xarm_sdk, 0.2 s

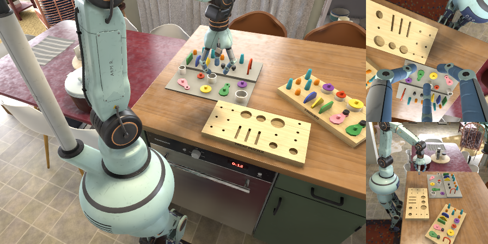R 354 -173 1175, 0 -1 -100, 14 99 -1, 48, tips 0 -33 147, 28 16 146, -28 16 146. Base. Camera -344 -430 1690, 59 35 -73, 45 -89 -6
arm.set_servo_cartesian([353.7, -172.9, 1175.1, -179.6, -0.1, 172.0])
arm.set_gripper_position(288)
arm.move_thumb(0.0, -32.7, 146.5)
arm.move_index(27.6, 15.8, 146.2)
arm.move_middle(-27.6, 15.8, 146.2)
base.move(0.0, 0.0, 0.0)

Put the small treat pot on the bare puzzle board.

arm.set_servo_cartesian([383.8, -136.8, 1153.2, -180.0, 0.2, 172.0])
arm.set_gripper_position(290)
arm.move_thumb(0.0, -32.8, 146.4)
arm.move_index(27.8, 16.1, 146.3)
arm.move_middle(-27.8, 16.1, 146.3)
base.move(0.1, 0.0, 0.0)
